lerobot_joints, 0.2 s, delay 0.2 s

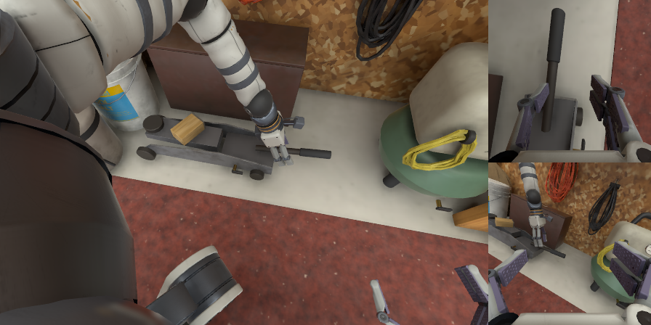R joints 127 44 29 106 79 -59 -37, 454 -84 355, 45 89 -7, 85 -40 34, 120. L joints 127 44 35 82 47 4 46, 521 295 162, 34 -24 -91, -61 -80 -2, 66. Torso joints 56. Camera 210 54 768, 26 40 -88, 83 -55 0
{"right_j1.pos": 127.2, "right_j2.pos": 44.2, "right_j3.pos": 29.0, "right_j4.pos": 105.6, "right_j5.pos": 79.1, "right_j6.pos": -58.5, "right_j7.pos": -36.6, "right_grip.pos": 100, "left_j1.pos": 126.7, "left_j2.pos": 44.2, "left_j3.pos": 34.7, "left_j4.pos": 82.3, "left_j5.pos": 47.1, "left_j6.pos": 4.4, "left_j7.pos": 46.4, "left_grip.pos": 55, "t1.pos": 55.9}

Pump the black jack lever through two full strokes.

{"right_j1.pos": 127.2, "right_j2.pos": 44.2, "right_j3.pos": 29.1, "right_j4.pos": 105.6, "right_j5.pos": 79.0, "right_j6.pos": -58.5, "right_j7.pos": -36.6, "right_grip.pos": 100, "left_j1.pos": 118.3, "left_j2.pos": 39.3, "left_j3.pos": 51.8, "left_j4.pos": 84.3, "left_j5.pos": 30.0, "left_j6.pos": 33.2, "left_j7.pos": 51.7, "left_grip.pos": 55, "t1.pos": 55.8}
